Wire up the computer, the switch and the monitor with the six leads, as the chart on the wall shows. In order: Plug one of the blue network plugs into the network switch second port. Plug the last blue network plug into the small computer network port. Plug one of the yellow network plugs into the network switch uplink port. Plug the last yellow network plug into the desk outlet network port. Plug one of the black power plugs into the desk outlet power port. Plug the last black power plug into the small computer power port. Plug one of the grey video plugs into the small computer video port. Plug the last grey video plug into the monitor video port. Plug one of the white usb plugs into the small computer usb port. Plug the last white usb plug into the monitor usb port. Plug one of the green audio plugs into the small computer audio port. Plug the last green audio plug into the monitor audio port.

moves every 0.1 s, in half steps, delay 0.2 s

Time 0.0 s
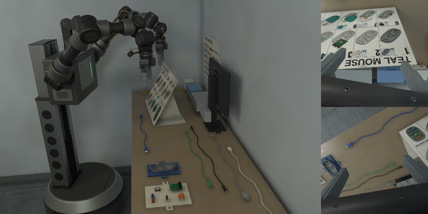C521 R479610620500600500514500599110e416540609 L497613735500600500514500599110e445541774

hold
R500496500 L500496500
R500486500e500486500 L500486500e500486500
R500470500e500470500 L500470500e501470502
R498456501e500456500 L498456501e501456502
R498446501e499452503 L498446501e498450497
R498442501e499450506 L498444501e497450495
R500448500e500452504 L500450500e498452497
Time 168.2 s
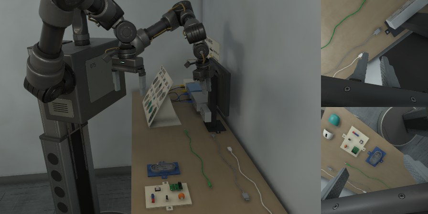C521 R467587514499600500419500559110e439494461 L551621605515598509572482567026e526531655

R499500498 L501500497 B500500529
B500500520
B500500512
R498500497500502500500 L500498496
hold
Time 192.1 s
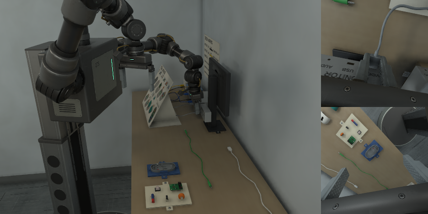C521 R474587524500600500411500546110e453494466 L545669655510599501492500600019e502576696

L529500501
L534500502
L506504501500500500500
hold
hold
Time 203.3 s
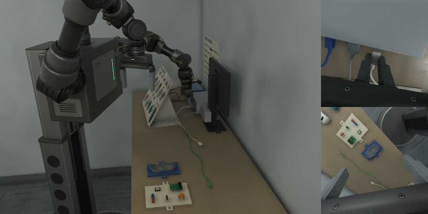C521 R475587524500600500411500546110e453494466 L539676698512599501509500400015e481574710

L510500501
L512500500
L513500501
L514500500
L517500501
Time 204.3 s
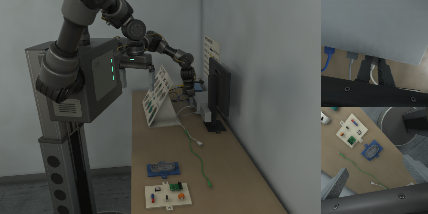C521 R474587524500600500411500546110e453494466 L542676699510600500508499400015e485574708

L530500502501500494500
L534500502
L504504502500500500500
hold
hold
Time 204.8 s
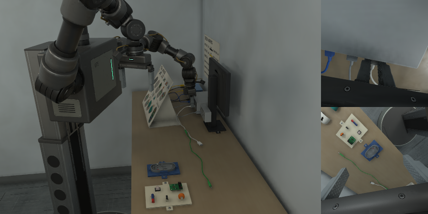C521 R474587524500600500411500546110e453494466 L543676699508600500508500400015e487574707

hold
hold
L506504501
R504500502 L503502501500500500500
hold
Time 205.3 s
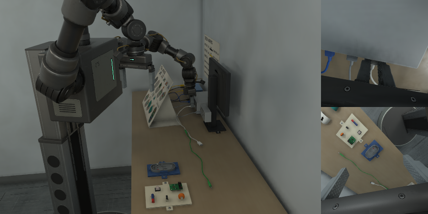C521 R474587524500600500411500546110e453494466 L543676699508600500508500400015e487574707

hold
hold
L500500500
hold
hold
hold
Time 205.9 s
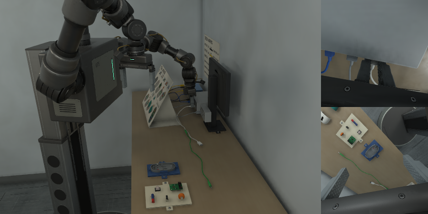C521 R474587524500600500411500546110e453494467 L543676699508600500508500400015e486574708

hold
L500500500500500500510
hold
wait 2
L500494500
L500480500
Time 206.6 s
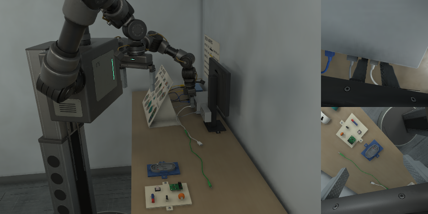C521 R475587524500600500411500546110e453494467 L543676699508600500508499400025e486574708

L500468496500498500500
L498464489500494500500
L496468479501488502500
L497474462499480503500
L497482443499470503500
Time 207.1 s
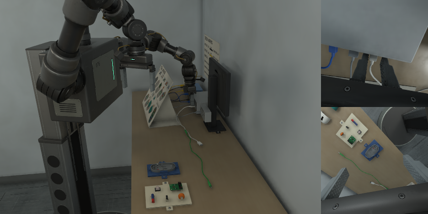C521 R475587524499600500411500546110e453494467 L542672699508600500509499400025e484572709

L497488424499460503500
L494490404498452504500
L493484388498444504500
L491480378497438507500e559486463
L492478375497438507500e567484456
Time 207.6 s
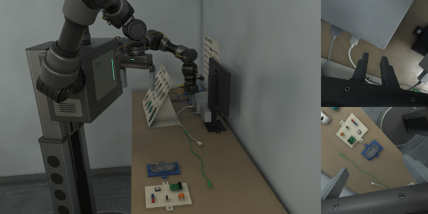C521 R475587524499600499411500546110e453494467 L541667686507600502532500405025e488571707

L493482379496440505500e565484450
L495494380495440503500
L500504384493440504500
L509510383493438504500
L518514389493440504500
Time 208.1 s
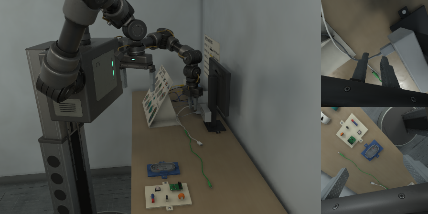C521 R475587524499600500411500546110e453494467 L539663656502600502575499433025e503568695

L523516393494444502500
L520514407494450502500
L516510428494462502500
L511506453494474502500e520506471
Le507496489
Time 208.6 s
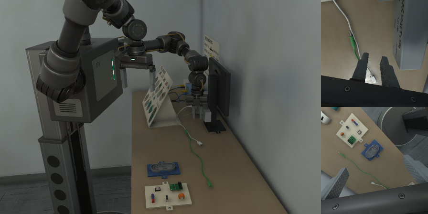C521 R475587524500600500411500546110e453494467 L543666626500600497598500482025e518572678

L501500494
hold
hold
B496500500
B485500499
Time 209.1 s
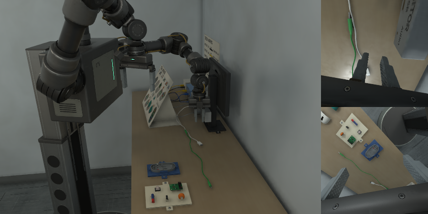C521 R475587524500600500411500546110e453494467 L544667620500600494600500493025e521572674

B469500499
B458500500
B457500500
B467500500
B482500500
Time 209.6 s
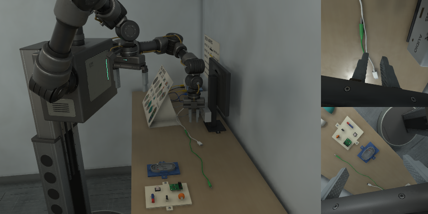C521 R468588526499600500411499546110e442494469 L537668622499600494600501493025e510572677

hold
hold
hold
hold
hold
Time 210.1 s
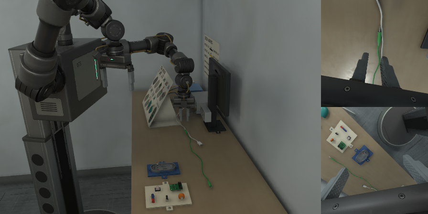C521 R456587529499600500411500546110e433494471 L525667625499600494600500493025e501572679

hold
hold
L513502483500492500500
L521498463498482501500
L537496434497468499500
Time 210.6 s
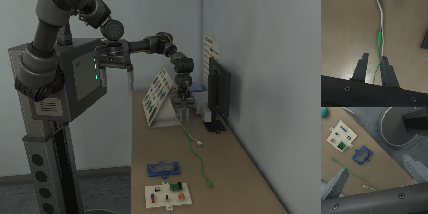C521 R455587529500600500411500546110e433494471 L524667625500600494600500493025e501572679

L552498413497456499500
L558500404496452500500
L557500410496454500500
L545500429496464498500
L528498451498476497500
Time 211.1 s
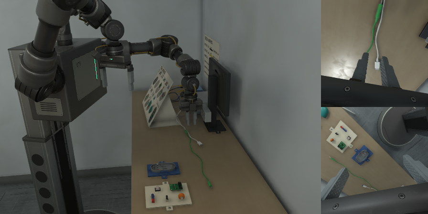C521 R455587529500600500411500546110e433494471 L534667609501600492598500521025e508574665

L513498475499488498500
hold
L502500499
hold
hold
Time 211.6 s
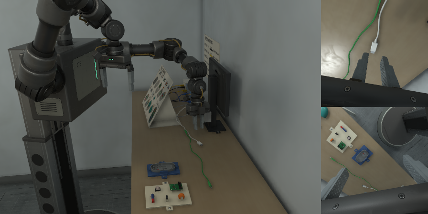C521 R455587529500600500411500546110e433494471 L540667597503600491592500539025e512576654

L500522500499500498500
L501544497e500522493
L501562494e500532486
L503566493499502498500e501538483
L501566494
